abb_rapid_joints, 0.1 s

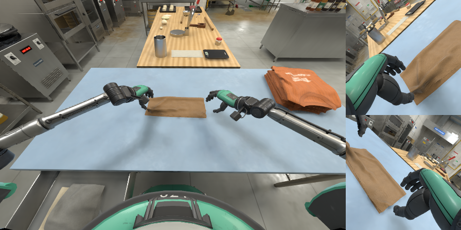R joints 24 66 -40 111 60 -21 8, 514 -201 892, 31 28 -91, 79 45 41, 50, tips 15 14 124, 21 79 126, 4 79 126, -13 80 122, -27 81 110. L joints 52 53 -64 109 34 -47 45, 541 131 890, 18 -12 -98, -93 31 -21, 60, tips 15 -10 125, 21 -84 125, 4 -84 125, -13 -85 122, -28 -87 109. Torso joints 287. Base. Head 0 48. Camera 113 0 1334, 61 0 -80, 0 -100 0
T_ROB_R: MoveAbsJ [23.7,65.9,-39.6,110.9,60.2,-20.6,7.5], vmax, fine, tool0;
T_ROB_R: g_MoveTo 49.9;
T_ROB_R: Set_thumb [14.6,14.4,124.5];
T_ROB_R: Set_index [21.3,79.4,125.8];
T_ROB_R: Set_middle [4.3,79.0,125.7];
T_ROB_R: Set_ring [-12.7,80.0,121.9];
T_ROB_R: Set_little [-27.1,81.5,109.6];
T_ROB_L: MoveAbsJ [51.5,52.9,-64.3,108.9,33.7,-46.8,45.5], vmax, fine, tool0;
T_ROB_L: g_MoveTo 59.7;
T_ROB_L: Set_thumb [14.7,-9.5,124.6];
T_ROB_L: Set_index [21.4,-84.2,125.3];
T_ROB_L: Set_middle [3.7,-84.2,125.2];
T_ROB_L: Set_ring [-13.0,-85.1,121.8];
T_ROB_L: Set_little [-27.5,-86.6,109.4];
Set_torso [286.9];
Set_base [0.0,0.0,0.0];
Set_head [0.0,48.0];

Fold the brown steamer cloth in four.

T_ROB_R: MoveAbsJ [23.7,66.2,-39.6,111.1,60.4,-20.5,7.5], vmax, fine, tool0;
T_ROB_R: Set_thumb [14.8,14.8,124.5];
T_ROB_R: Set_index [21.3,79.6,125.8];
T_ROB_R: Set_middle [4.3,79.1,125.7];
T_ROB_R: Set_ring [-12.6,80.2,121.9];
T_ROB_R: Set_little [-27.0,81.5,109.5];
T_ROB_L: MoveAbsJ [51.6,52.8,-64.4,108.7,34.2,-46.5,44.8], vmax, fine, tool0;
T_ROB_L: g_MoveTo 59.5;
T_ROB_L: Set_thumb [14.8,-10.2,124.6];
T_ROB_L: Set_index [21.3,-84.4,125.2];
T_ROB_L: Set_middle [3.7,-83.6,125.2];
T_ROB_L: Set_ring [-12.9,-85.3,121.8];
Set_base [0.1,0.0,0.0];
